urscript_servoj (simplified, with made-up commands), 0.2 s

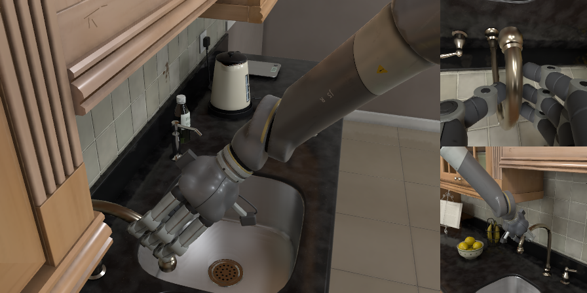R joints 73 22 -5 116 65 44 158, 343 -545 1203, 65 -30 -70, 56 81 18, 15, tips 0 -20 175, 30 19 178, 0 19 178, -30 19 178. Torso joints 932. Camera 526 -5 1725, -42 -73 -53, -87 49 1
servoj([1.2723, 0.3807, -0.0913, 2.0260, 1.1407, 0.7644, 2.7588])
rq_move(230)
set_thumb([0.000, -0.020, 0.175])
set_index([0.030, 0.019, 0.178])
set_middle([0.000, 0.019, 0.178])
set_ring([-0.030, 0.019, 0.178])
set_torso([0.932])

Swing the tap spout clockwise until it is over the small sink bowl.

servoj([1.2751, 0.3728, -0.0938, 2.0303, 1.1330, 0.7710, 2.7597])
rq_move(229)
set_thumb([0.000, -0.021, 0.175])
set_index([0.030, 0.020, 0.178])
set_middle([0.000, 0.020, 0.178])
set_ring([-0.030, 0.020, 0.178])
